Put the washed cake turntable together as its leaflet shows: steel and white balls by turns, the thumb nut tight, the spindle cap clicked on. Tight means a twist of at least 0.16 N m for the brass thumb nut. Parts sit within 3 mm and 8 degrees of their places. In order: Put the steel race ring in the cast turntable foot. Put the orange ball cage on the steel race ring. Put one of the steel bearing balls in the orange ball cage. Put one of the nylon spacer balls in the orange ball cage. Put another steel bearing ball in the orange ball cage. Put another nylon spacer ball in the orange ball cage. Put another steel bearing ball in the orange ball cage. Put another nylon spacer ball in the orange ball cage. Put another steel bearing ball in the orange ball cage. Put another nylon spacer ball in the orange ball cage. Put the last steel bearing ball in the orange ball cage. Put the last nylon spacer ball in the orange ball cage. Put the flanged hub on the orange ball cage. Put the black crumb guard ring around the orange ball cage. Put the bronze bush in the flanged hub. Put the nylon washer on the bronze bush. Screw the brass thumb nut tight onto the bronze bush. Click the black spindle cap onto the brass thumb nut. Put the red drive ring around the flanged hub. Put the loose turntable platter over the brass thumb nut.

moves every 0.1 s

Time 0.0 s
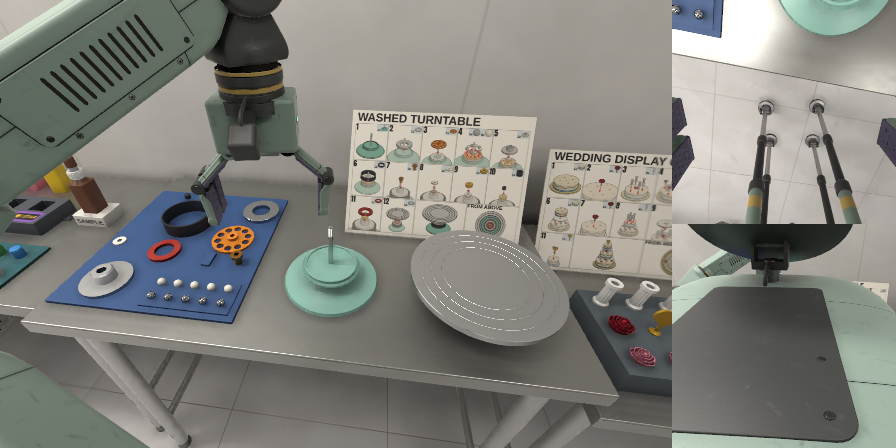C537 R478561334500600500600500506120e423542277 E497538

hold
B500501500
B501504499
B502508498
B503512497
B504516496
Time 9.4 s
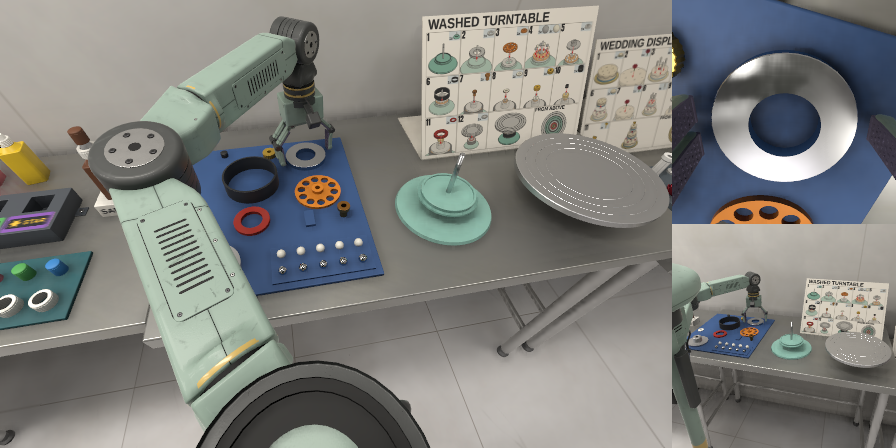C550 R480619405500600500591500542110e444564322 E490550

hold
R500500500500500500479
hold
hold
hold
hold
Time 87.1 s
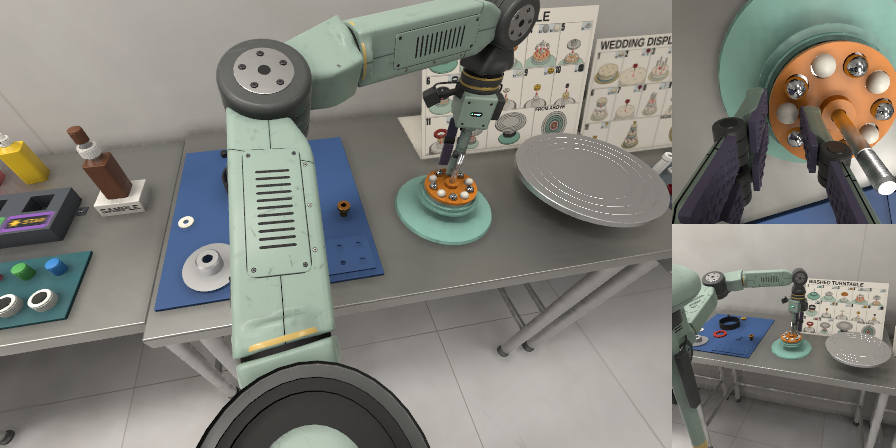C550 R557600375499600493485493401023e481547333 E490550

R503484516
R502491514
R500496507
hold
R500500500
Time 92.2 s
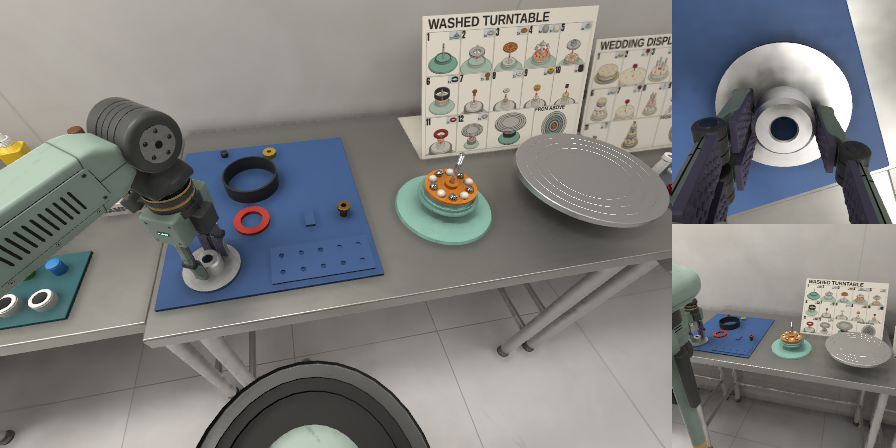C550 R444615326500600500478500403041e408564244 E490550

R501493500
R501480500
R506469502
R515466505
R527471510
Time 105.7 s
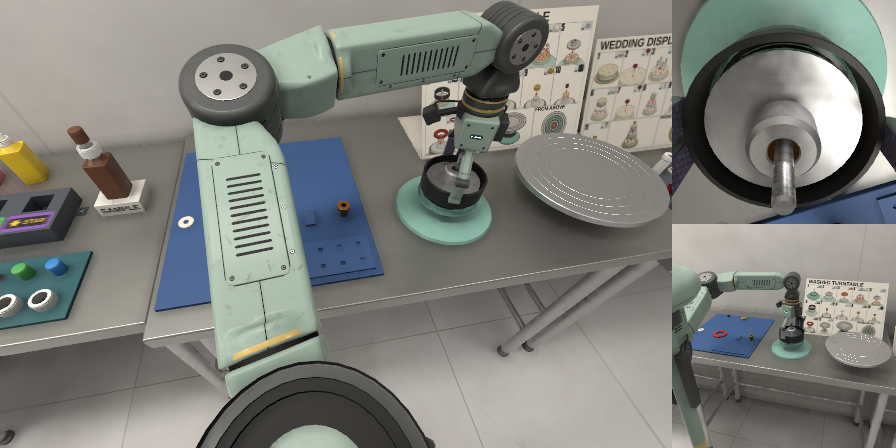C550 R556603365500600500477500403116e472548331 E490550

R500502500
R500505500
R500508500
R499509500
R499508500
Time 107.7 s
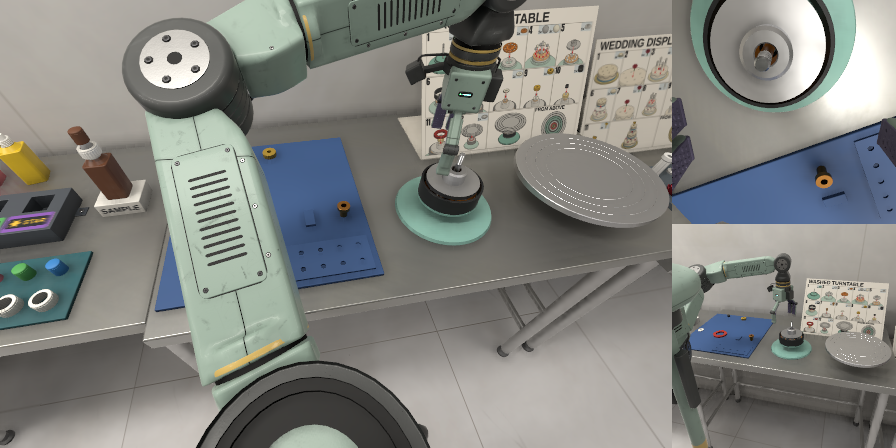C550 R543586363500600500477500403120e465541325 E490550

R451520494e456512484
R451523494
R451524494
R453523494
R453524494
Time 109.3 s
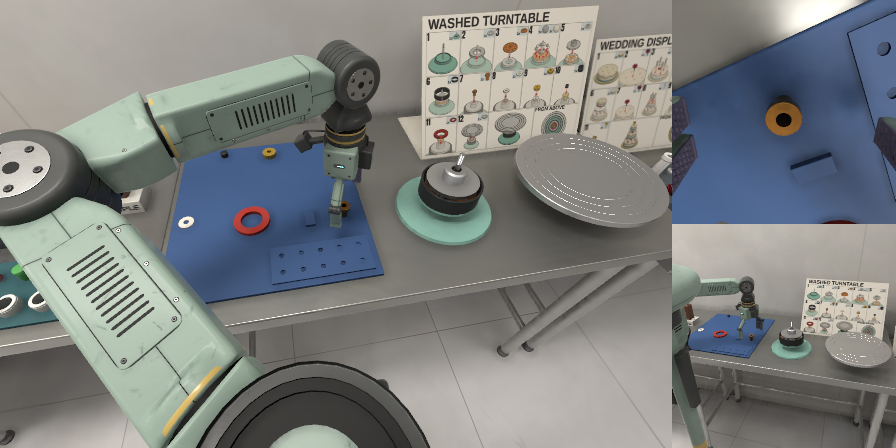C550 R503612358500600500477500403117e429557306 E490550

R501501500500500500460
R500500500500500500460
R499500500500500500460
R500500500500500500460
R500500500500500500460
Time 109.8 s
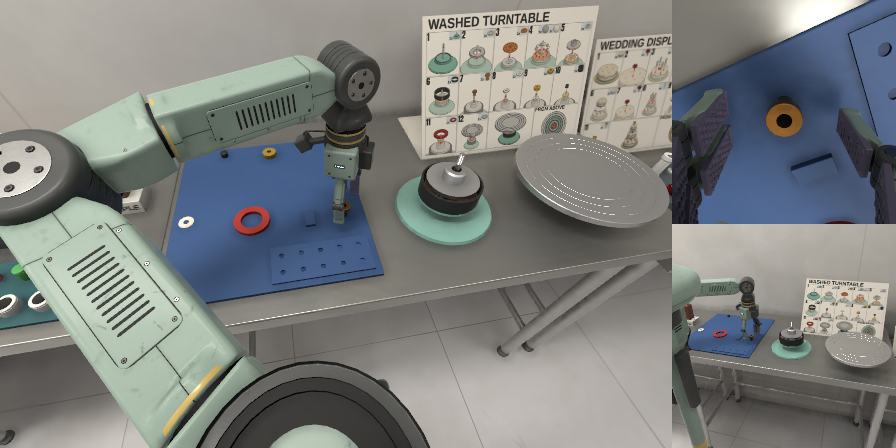C550 R503613358500600500477500403070e429557306 E490550

R500500500500500500466
hold
hold
hold
R500500500500500500479
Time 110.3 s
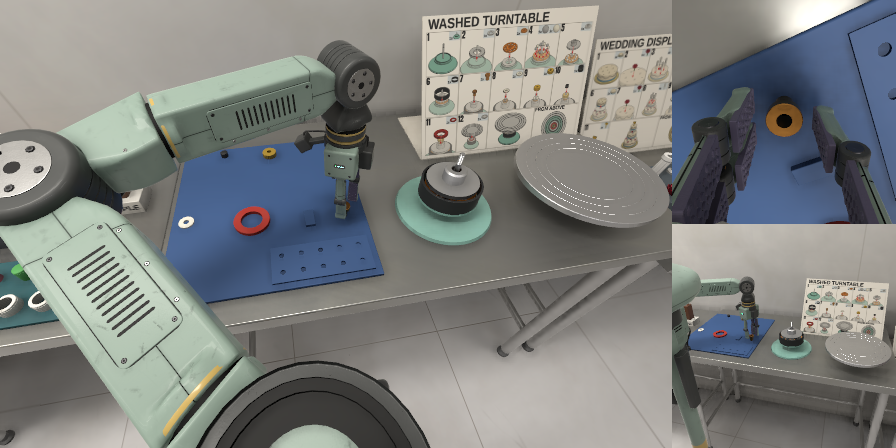C550 R503613358500600500477500403040e429557306 E490550

hold
hold
hold
hold
hold
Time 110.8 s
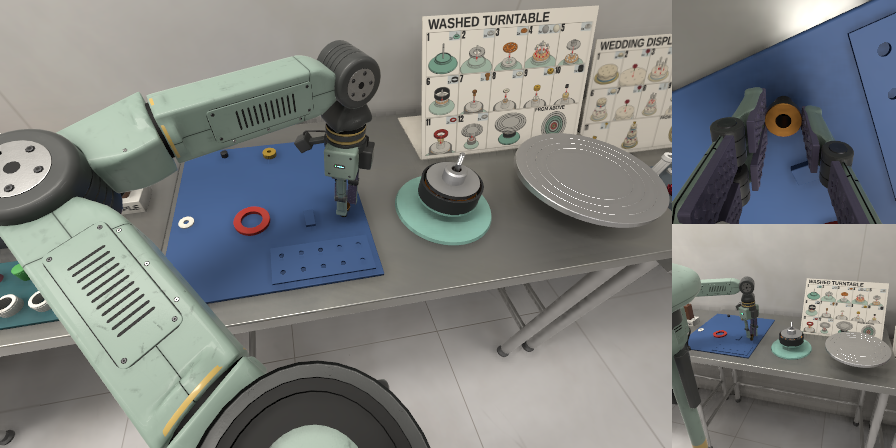C550 R503613358500600500477500403024e429557306 E490550

R500497500500500500494
R500485500
R503472500
R512464501
R522462503
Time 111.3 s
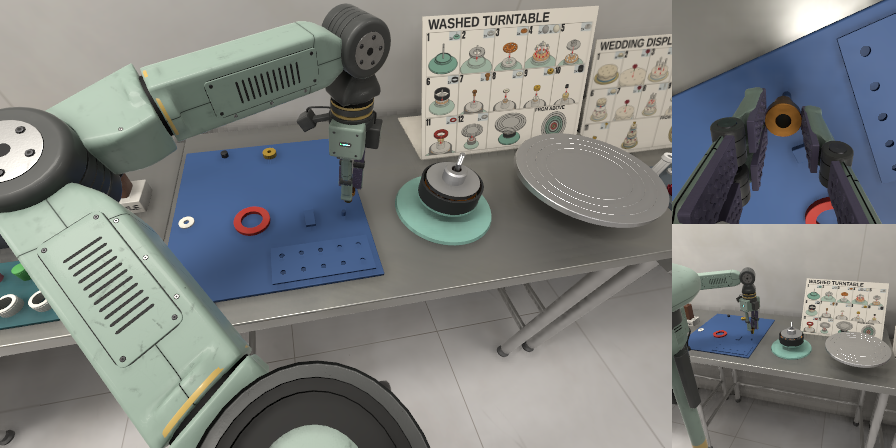C550 R505602359500600500477500403024e432551307 E490550

R534465505
R542470505
R545472505e537485523
R546472505
R545472505
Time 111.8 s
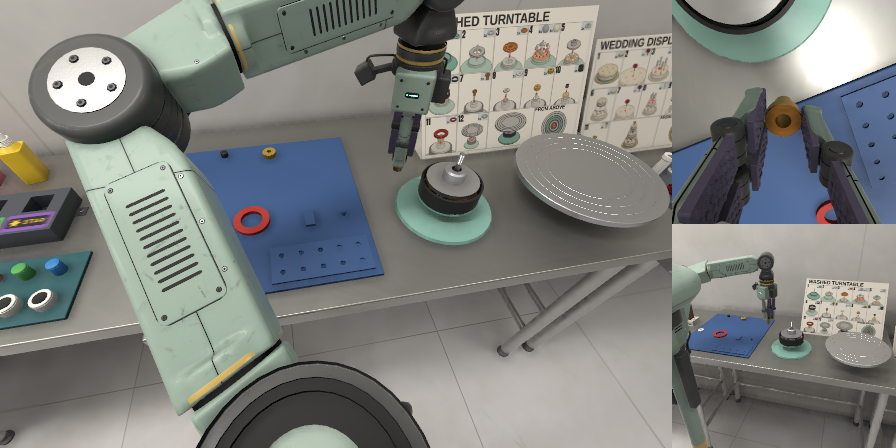C550 R529583362500600499477499403024e450541317 E490550

R546472506
R547475506
R545481506
R540489505
R531498503
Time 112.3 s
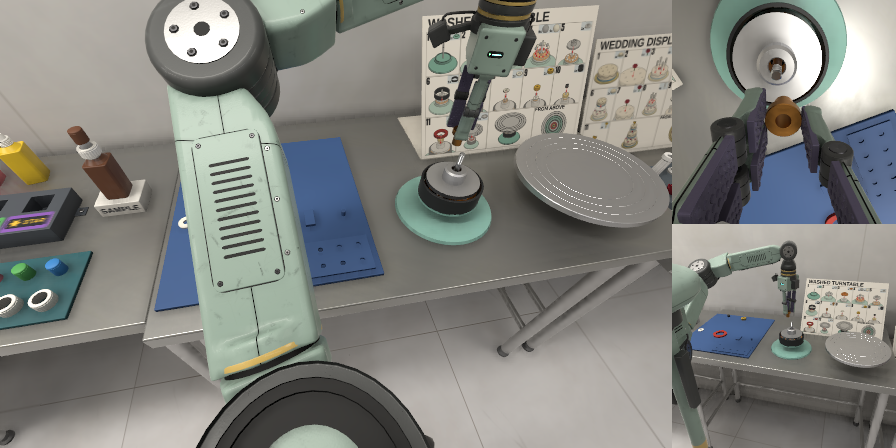C550 R551573364500600499477499403024e473534325 E490550

R517509502
R506514501
R501510501
hold
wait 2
R500501499
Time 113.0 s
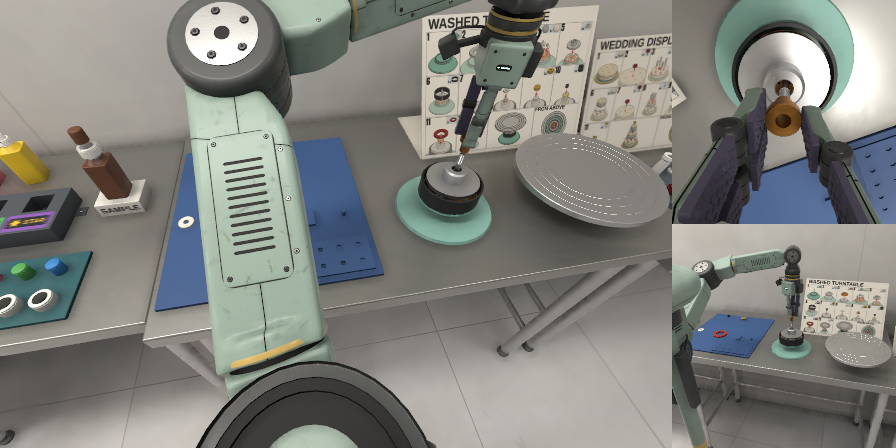C550 R556577365500600500477500403024e476536327 E490550

R500502499
R500504500
R500506500e498506503
R500509500
R500511500
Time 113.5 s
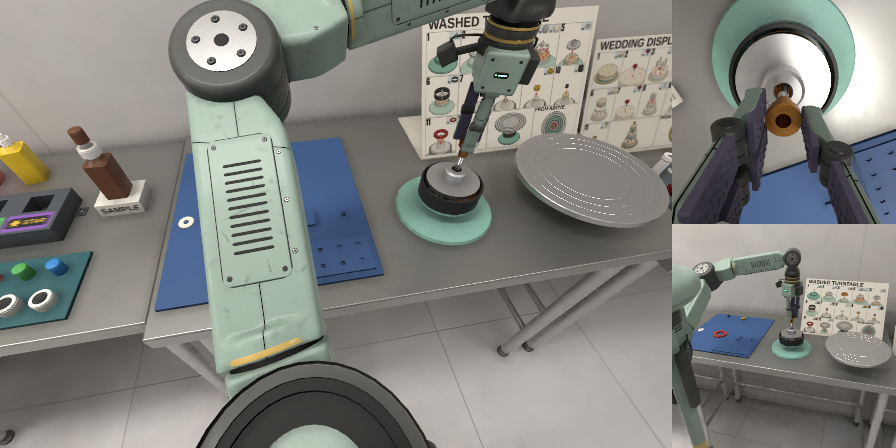C550 R556580365500600500477500403024e475538327 E490550

R500513500
R500513500
R499514500
R500513500
R500513500
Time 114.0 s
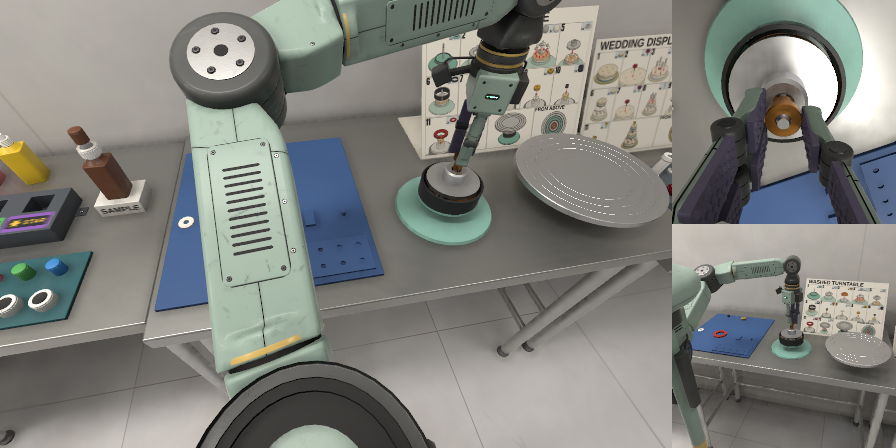C550 R556588365500600500477500403024e474541329 E490550

R500513500
R500511500
R500507500
R499503500
hold
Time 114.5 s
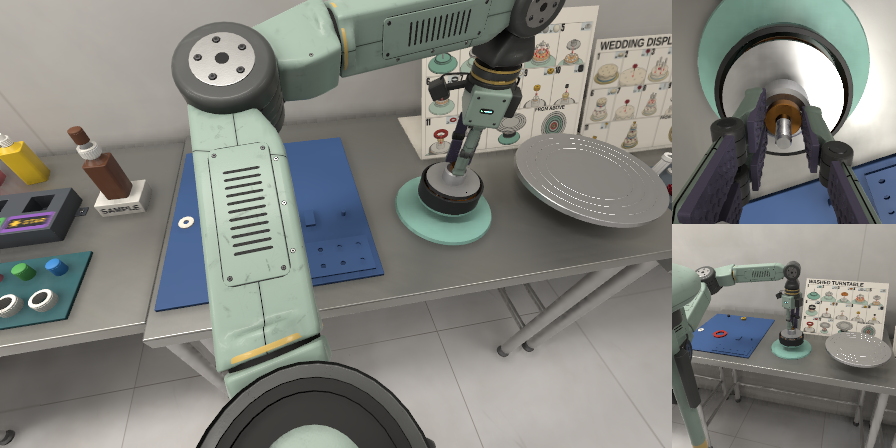C550 R556593365500600500477500403024e473543329 E490550

R500500500
hold
R500500500500500500518
hold
hold
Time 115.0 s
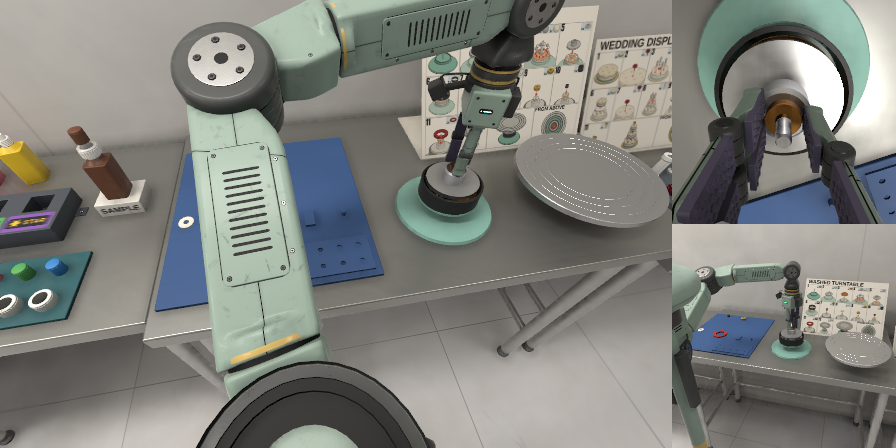C550 R556593365500600500477500403029e473543329 E490550

hold
hold
hold
R500498500
R500486500
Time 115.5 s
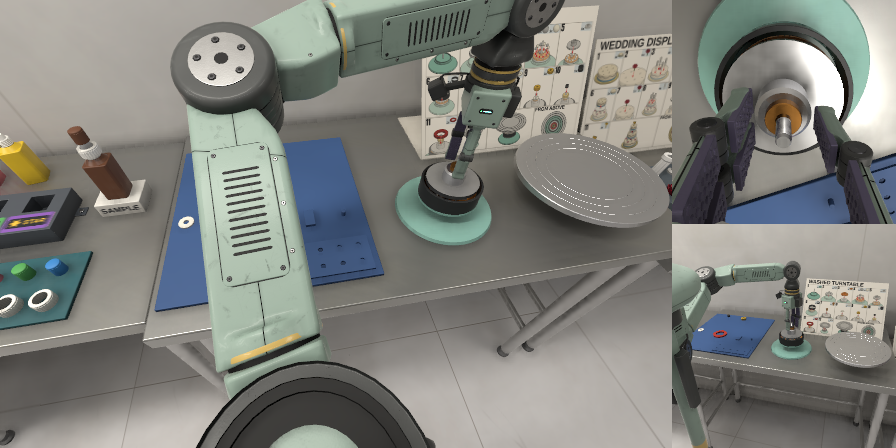C550 R555592365500600500477500403042e473542329 E490550

R500473500
R495470499
R488476498
R473487498
R460498497
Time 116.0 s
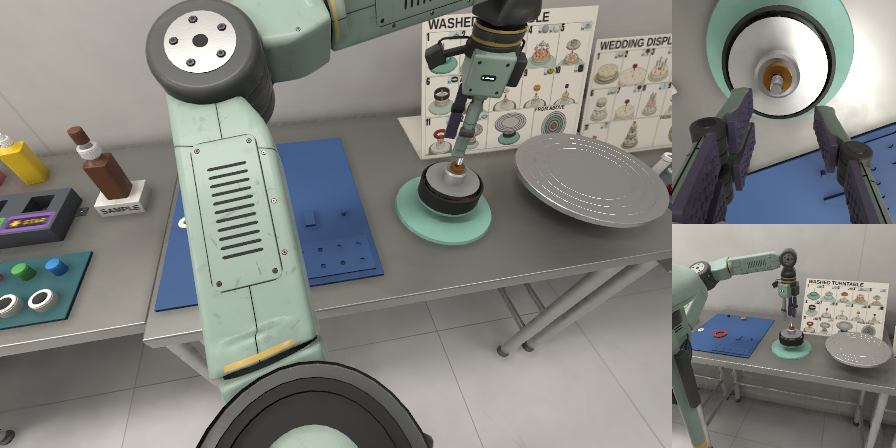C550 R549580364500600500477500403042e470537325 E490550

R451505496e457507485
R446508495e454510482
R444510495e455510479
R445510495e458510477
R446510495e461511475
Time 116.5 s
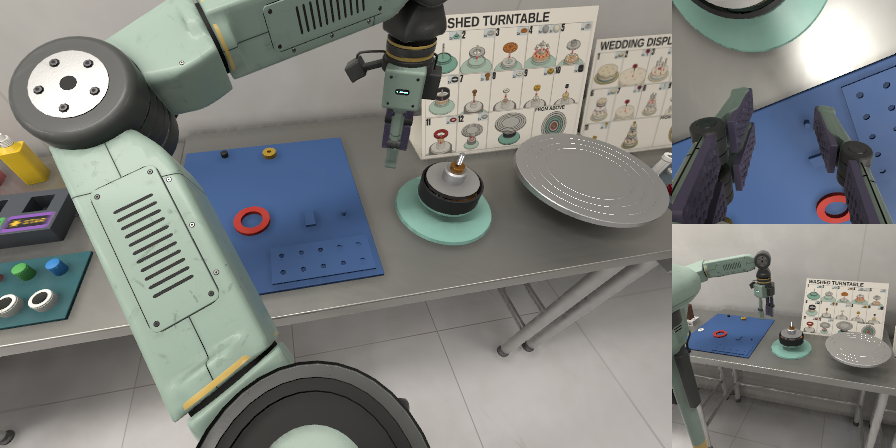C550 R521584362501600501477501403042e445542314 E490550

R446510495e463512473
R444510494e464513471
R444510494
R445510495
R447510496
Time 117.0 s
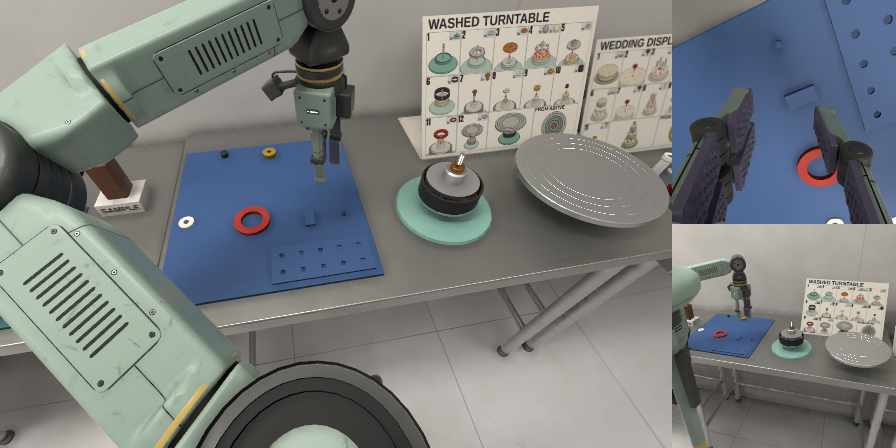C550 R494589359501600500477501403042e427549298 E490550

R444510495
R445510495e478515470
R445510495e482506467
R445510495e486498465
R445509494e488501468
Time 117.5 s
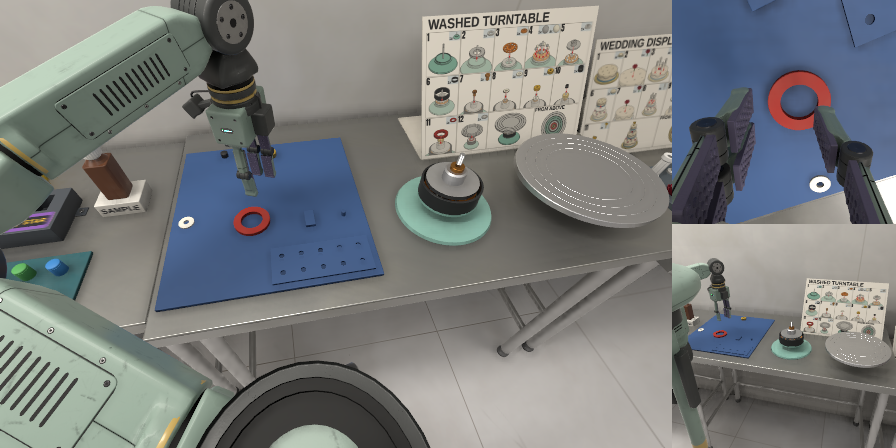C550 R461595356501600500477500403042e415553280 E490550

R445509495
R446510495
R446510495
R451511495e496501482
R459513496e498495483
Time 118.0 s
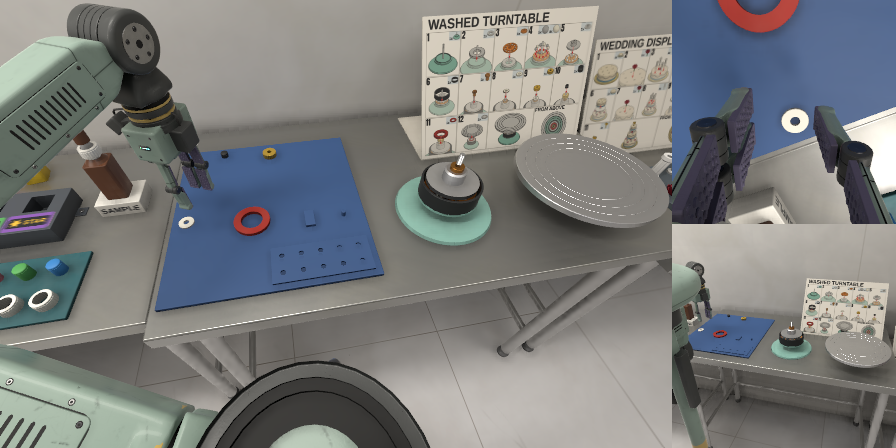C550 R432601353501600500477500403042e411557267 E490550

R473518498e498500489
R488520499
R496514500
hold
hold
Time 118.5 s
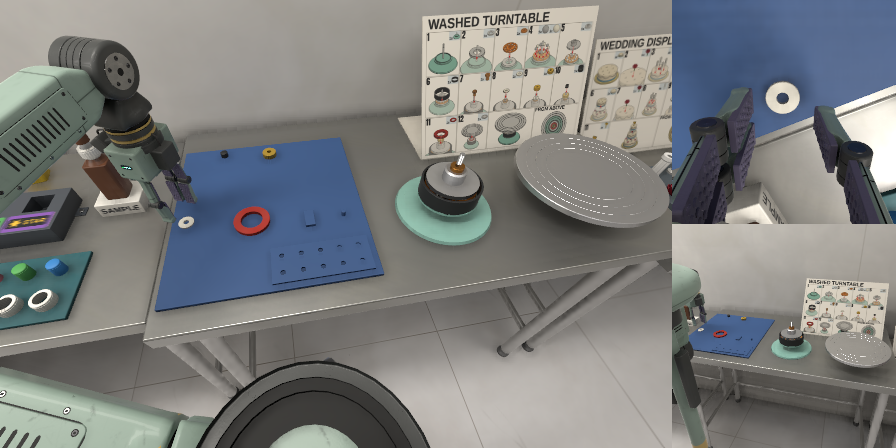C550 R424608352500600500477500403042e410559263 E490550

R500511501
R500521501
R500524501
R500519500
R501512500
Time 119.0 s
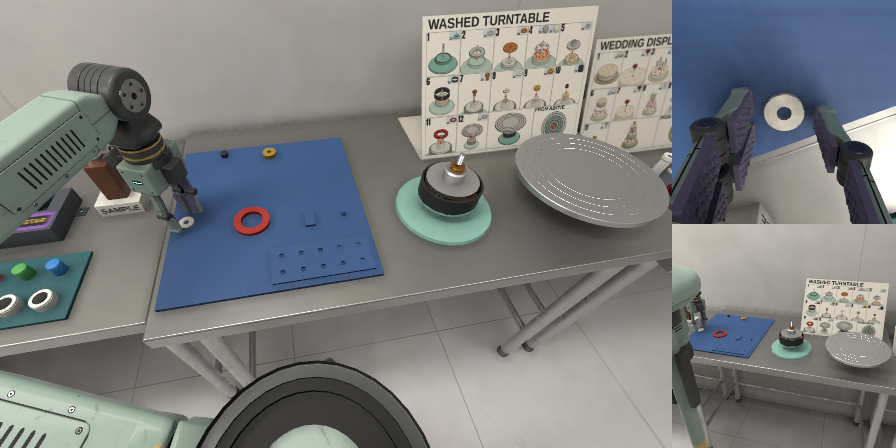C550 R424617352500600500477500403042e409563264 E490550

hold
R500500500
hold
R500500500500500500481
hold
hold
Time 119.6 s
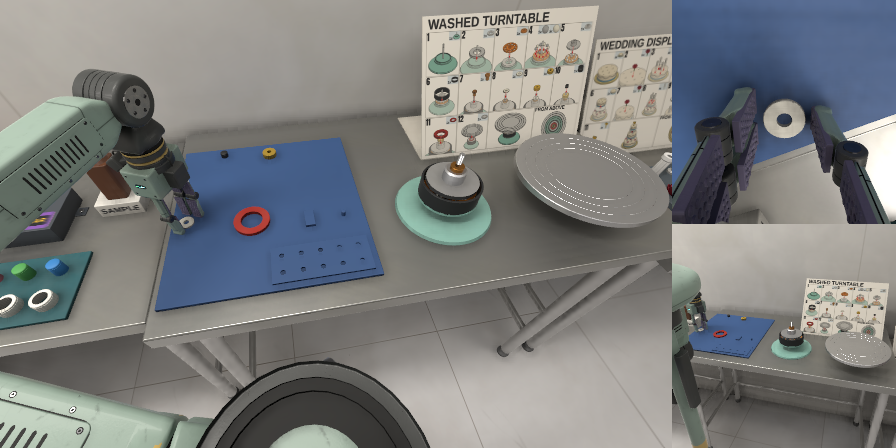C550 R424618352500600500477500403034e409563264 E490550

hold
hold
hold
hold
R500500500500500500494
R500497500
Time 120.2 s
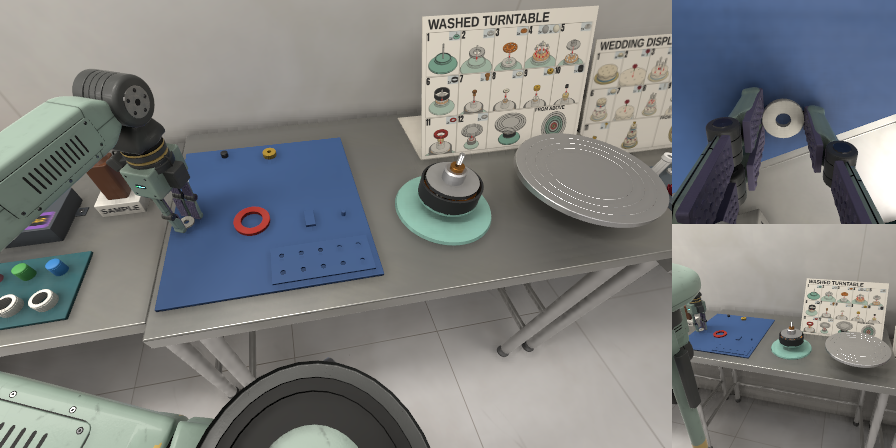C550 R424618352500600500477500403028e409563264 E490550

R500486500
R502474500
R512469501
R525469502
R539477504
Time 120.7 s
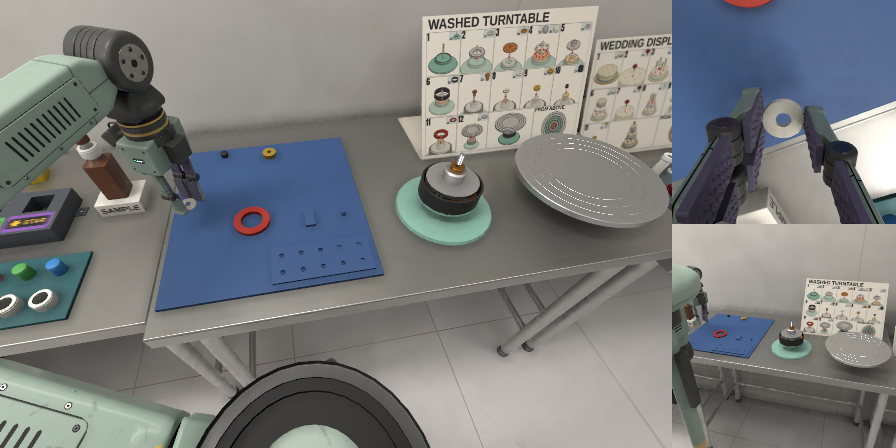C550 R429605353500600500477500403028e411556265 E490550

R549484505
R552488505
R554488505e509491523
R554488505
R554489505
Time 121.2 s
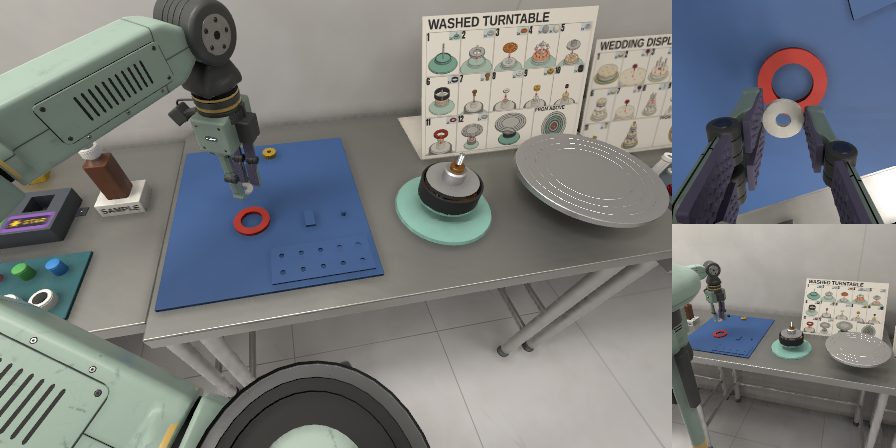C550 R457598355500600500477500403028e416549277 E490550

R554488505
R554488505
R554488506
R553489505e520498534
R553488505e521505538
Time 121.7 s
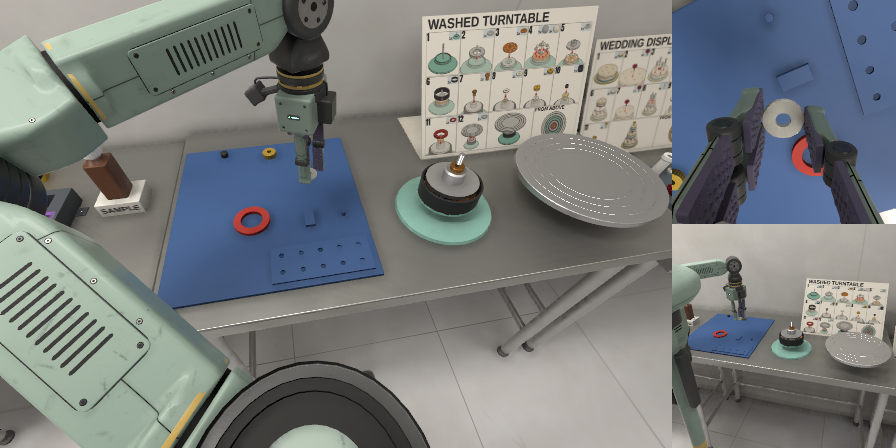C550 R487591358500600500477500403028e426543293 E490550

R553489505e526499535
R554488505e531491532
R555488505
R554488505e535496532
R552489505e536504533
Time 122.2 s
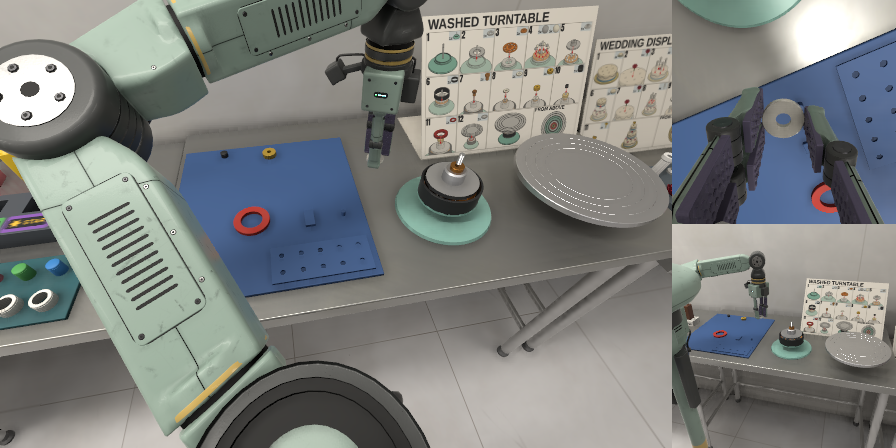C550 R519584361500600500477500403028e443540311 E490550

R553489505e539500529
R554488505e543493524
R554489505e545491520
R552492505e545493517
R544496504e539496513
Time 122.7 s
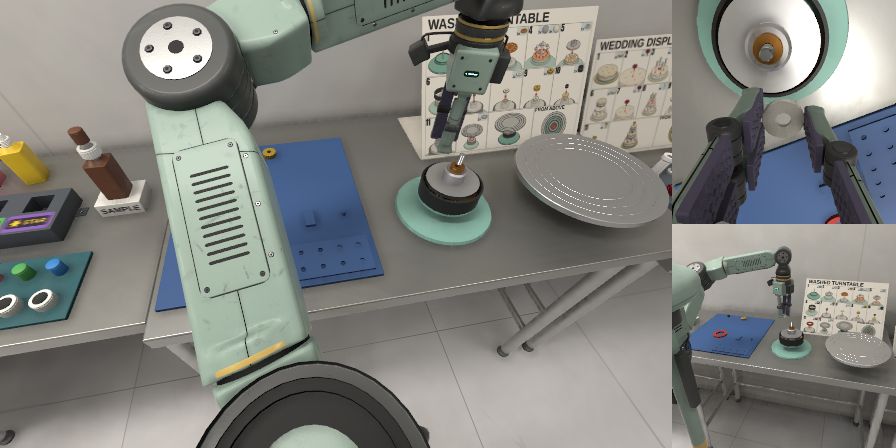C550 R548579364500600499477499403028e467538325 E490550

R535500503e530500510
R520508502
R508515501
R502511501
R500503500
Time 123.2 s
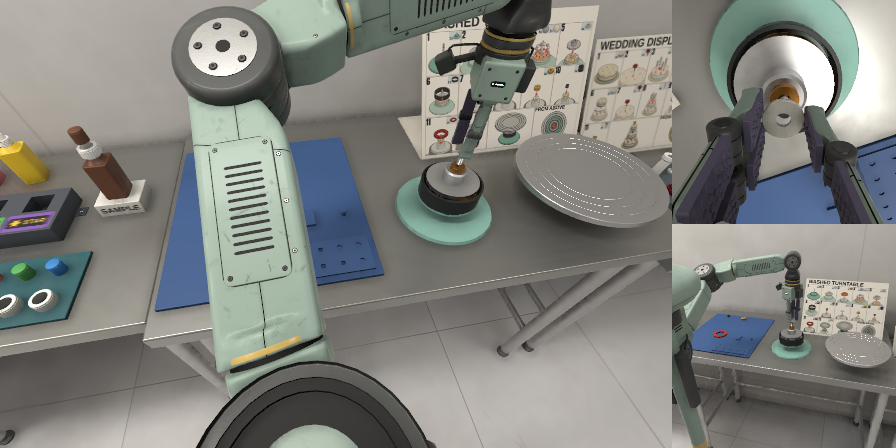C550 R556583365500600500477500403028e475539328 E490550

hold
hold
R500501500
R500502500
R499505500
R499506500
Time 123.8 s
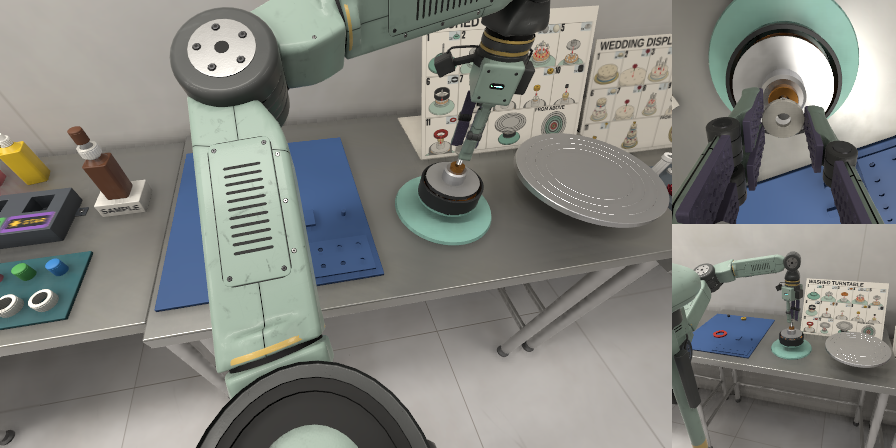C550 R556584365500600500477500403028e475540328 E490550

R500508500
R500510500
R500511501
R500511501
R500510500
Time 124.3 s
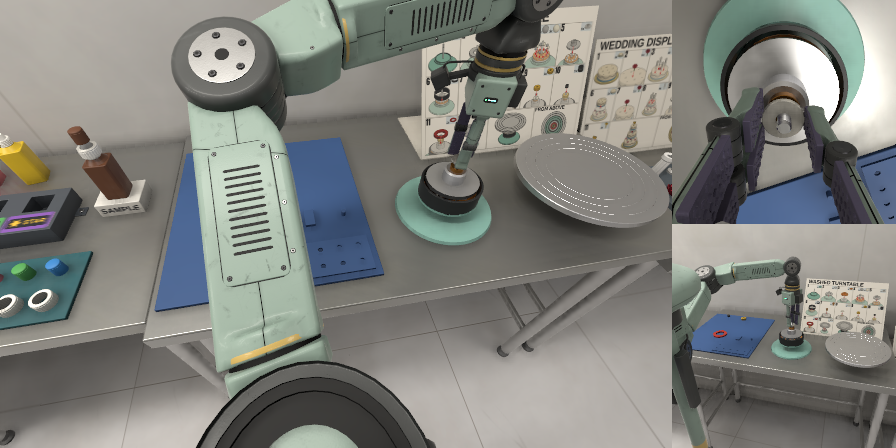C550 R556589365500600500477500403028e474542329 E490550

R500507500
R500505500
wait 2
R500503500
R500501500
R500500500
R500499499
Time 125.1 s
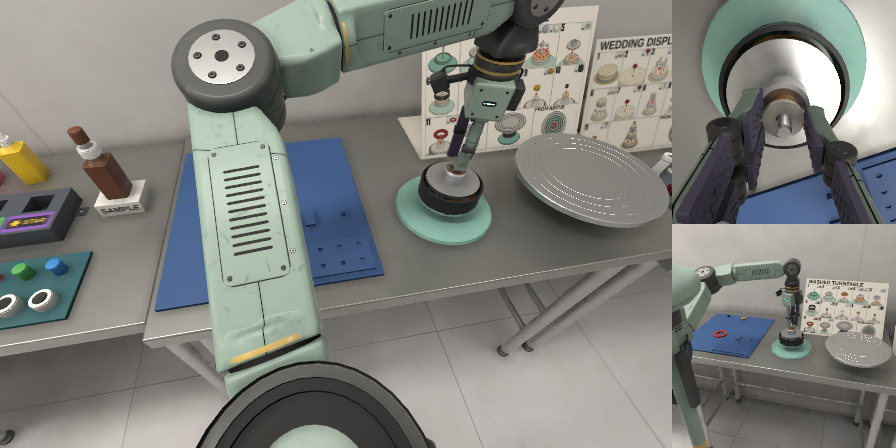C550 R556590365500600500477500403028e474542329 E490550

hold
hold
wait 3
R500501500
R500502500
R500502501
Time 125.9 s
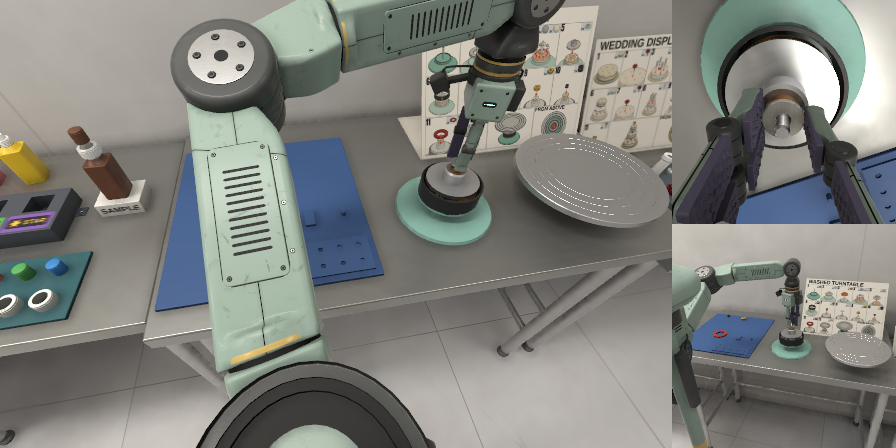C550 R556590365500600500477500403028e474542329 E490550

R500502501
R500503500
R500503500
R500502500
hold
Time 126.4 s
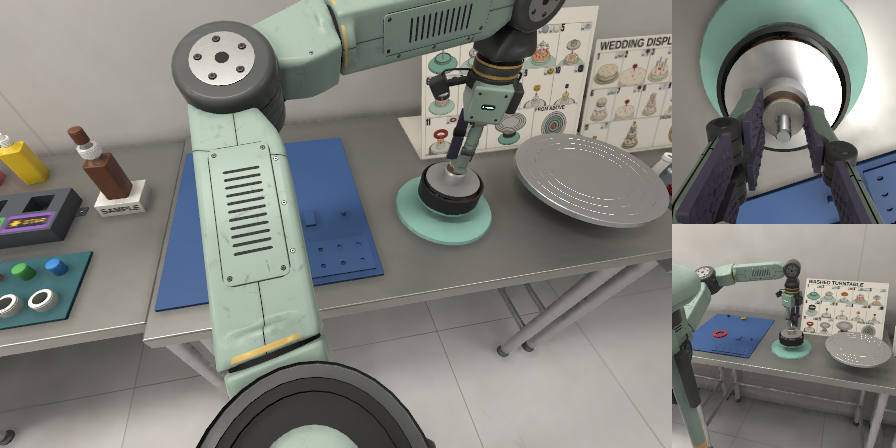C550 R556591365500600500477500403028e473542329 E490550

hold
hold
R500500500500500500516
hold
hold
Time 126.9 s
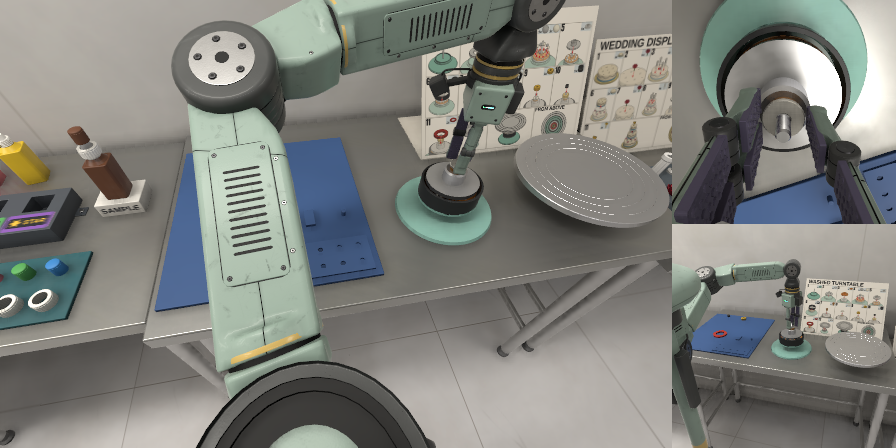C550 R556591365500600500477500403035e473542329 E490550

hold
hold
hold
R500498500
R500487500
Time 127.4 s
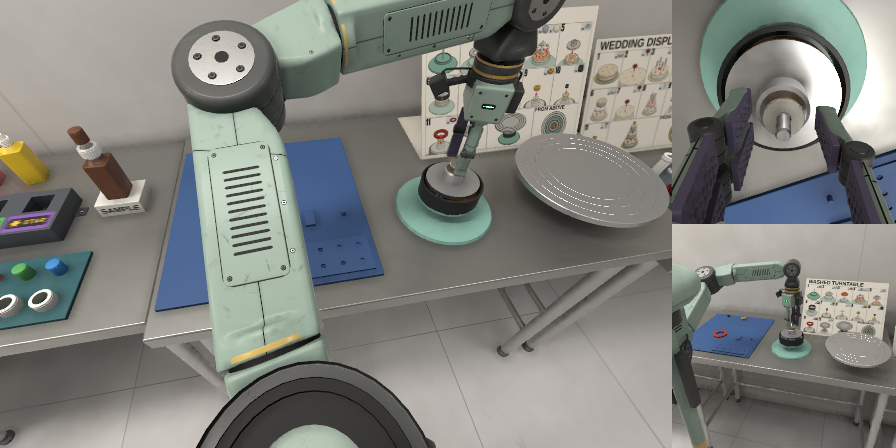C550 R556591365500600500477500403044e474542329 E490550

R499475500
R495473502
R487480506
R474491512
R462500517
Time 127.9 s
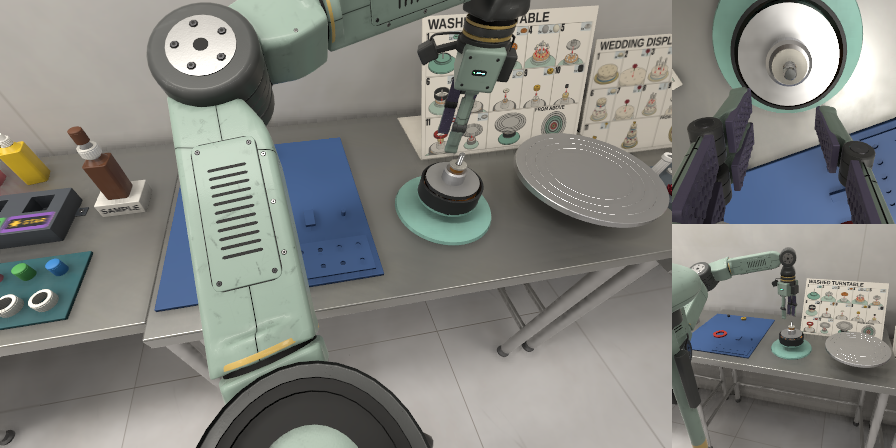C550 R547580369500600500477500403044e471538326 E490550

R455507519
R451511521e469512493
R450513522e471514493
R450513522
R450512522
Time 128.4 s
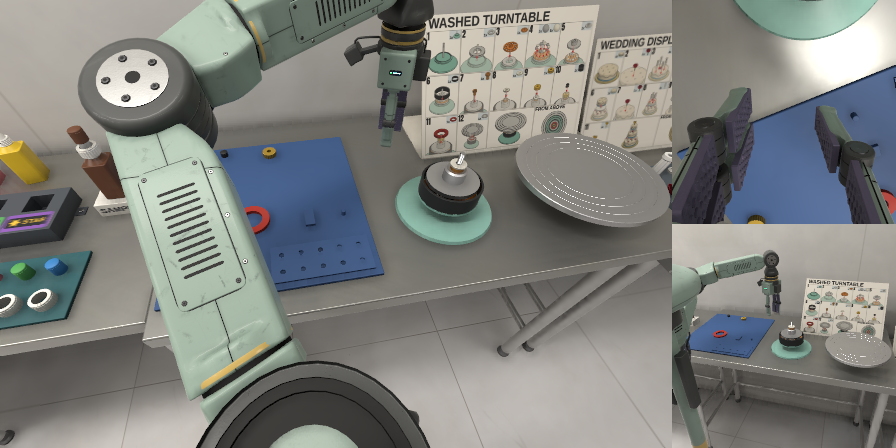C550 R524585379501600500477500403044e456544322 E490550

R450512521
R451512521
R450513522
R450513522
R451512521
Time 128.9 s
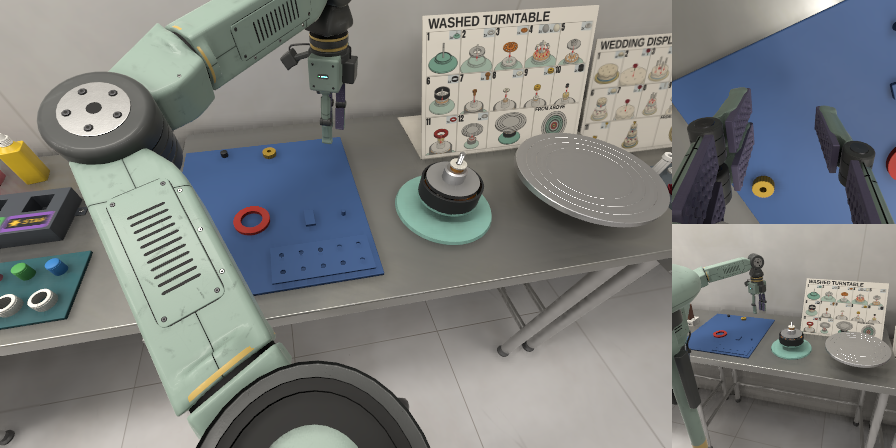C550 R494593392501600500477500403044e445549318 E490550

R451512521
R451512521
R450513522
R451512522
R456513520
